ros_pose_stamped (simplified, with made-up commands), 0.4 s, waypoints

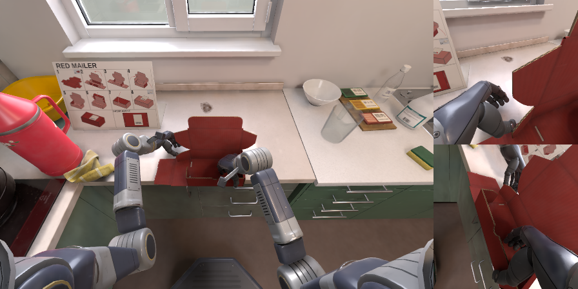R 445 -47 822, -8 -10 -99, 78 61 -12, 62, tips 17 7 124, 21 85 125, 4 84 125, -12 81 121, -27 83 110. L 574 161 834, 0 -53 -85, -100 1 0, 39, tips 15 -20 125, 21 -74 125, 4 -74 125, -12 -74 122, -28 -76 109. Base. Head 0 52. Camera 105 1 1467, 62 0 -79, 0 -100 0
right_pose: {position: {x: 0.4449, y: -0.0474, z: 0.8219}, orientation: {x: -0.438, y: -0.897, z: 0.063, w: 0.013}}
right_gripper: {position: 0.0620}
right_thumb: {thumb_x: 0.0168, thumb_y: 0.0073, thumb_z: 0.1243}
right_index: {index_x: 0.0206, index_y: 0.0847, index_z: 0.1249}
right_middle: {middle_x: 0.0041, middle_y: 0.0838, middle_z: 0.1248}
right_ring: {ring_x: -0.0125, ring_y: 0.0815, ring_z: 0.1215}
right_little: {little_x: -0.0273, little_y: 0.0831, little_z: 0.1096}
left_pose: {position: {x: 0.5743, y: 0.1611, z: 0.8339}, orientation: {x: 0.674, y: -0.685, z: 0.195, w: 0.195}}
left_gripper: {position: 0.0390}
left_thumb: {thumb_x: 0.0151, thumb_y: -0.0201, thumb_z: 0.1246}
left_index: {index_x: 0.0205, index_y: -0.0739, index_z: 0.1251}
left_middle: {middle_x: 0.0043, middle_y: -0.0741, middle_z: 0.1250}
left_ring: {ring_x: -0.0121, ring_y: -0.0739, ring_z: 0.1215}
left_little: {little_x: -0.0278, little_y: -0.0763, little_z: 0.1093}
base: {forward: 0.0000, left: 0.0000, turn_left: 0.000}
head: {pan: -0.001, tilt: 0.908}

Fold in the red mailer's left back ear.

right_pose: {position: {x: 0.4427, y: -0.0502, z: 0.8113}, orientation: {x: -0.436, y: -0.896, z: 0.083, w: 0.022}}
right_gripper: {position: 0.0618}
right_thumb: {thumb_x: 0.0148, thumb_y: 0.0093, thumb_z: 0.1243}
right_index: {index_x: 0.0206, index_y: 0.0869, index_z: 0.1255}
right_middle: {middle_x: 0.0042, middle_y: 0.0840, middle_z: 0.1247}
right_little: {little_x: -0.0275, little_y: 0.0831, little_z: 0.1096}
left_pose: {position: {x: 0.5489, y: 0.1425, z: 0.8375}, orientation: {x: 0.650, y: -0.658, z: 0.267, w: 0.271}}
left_gripper: {position: 0.0397}
left_thumb: {thumb_x: 0.0151, thumb_y: -0.0194, thumb_z: 0.1247}
left_index: {index_x: 0.0205, index_y: -0.0741, index_z: 0.1251}
left_middle: {middle_x: 0.0043, middle_y: -0.0742, middle_z: 0.1250}
left_ring: {ring_x: -0.0122, ring_y: -0.0738, ring_z: 0.1215}
left_little: {little_x: -0.0277, little_y: -0.0764, little_z: 0.1093}
